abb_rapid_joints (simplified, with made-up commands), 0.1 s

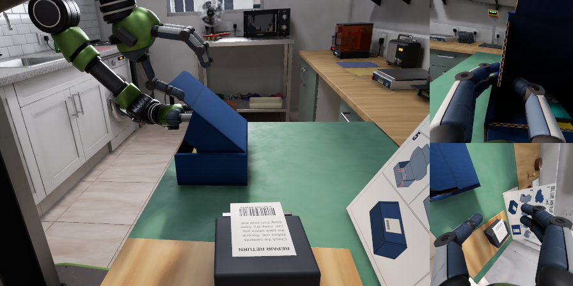R joints -24 -1 110 3 -98 24, 537 -46 251, 75 10 -65, 66 -8 75, 65, tips 0 -42 145, 12 41 146, -12 40 146. L joints 13 -4 46 128 -64 -58, 514 224 97, 99 13 1, 13 -99 2, 0, tips 0 5 144, 12 -9 146, -12 -10 146. Torso joints 808. Base. Camera 700 -577 351, -21 90 -38, 98 21 -5
T_ROB_R: MoveAbsJ [-23.8,-1.2,110.2,3.1,-98.2,23.9], v10, fine, tool0;
T_ROB_R: g_MoveTo 65.2;
T_ROB_R: Set_thumb [0.0,-41.7,145.2];
T_ROB_R: Set_index [11.5,40.9,146.3];
T_ROB_R: Set_middle [-11.5,40.4,146.4];
T_ROB_L: MoveAbsJ [12.5,-4.4,46.0,127.5,-63.5,-57.7], v10, fine, tool0;
T_ROB_L: g_MoveTo 0.0;
T_ROB_L: Set_thumb [0.0,4.6,144.3];
T_ROB_L: Set_index [11.5,-8.7,145.8];
T_ROB_L: Set_middle [-11.5,-9.7,146.1];
Set_torso [808.1];
Set_base [0.0,0.0,0.0];

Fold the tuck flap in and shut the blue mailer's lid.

T_ROB_R: MoveAbsJ [-25.6,0.8,109.7,-2.7,-102.7,18.7], v300, fine, tool0;
T_ROB_R: g_MoveTo 66.1;
T_ROB_R: Set_thumb [0.0,-42.5,145.1];
T_ROB_R: Set_index [11.5,41.4,146.2];
T_ROB_R: Set_middle [-11.5,40.6,146.2];
T_ROB_L: MoveAbsJ [12.7,-4.4,45.8,127.4,-63.6,-57.6], v20, fine, tool0;
T_ROB_L: g_MoveTo 0.5;
T_ROB_L: Set_thumb [0.0,-17.7,131.1];
T_ROB_L: Set_index [11.5,11.0,135.7];
T_ROB_L: Set_middle [-11.5,11.9,135.2];
Set_base [0.0,0.2,0.0];
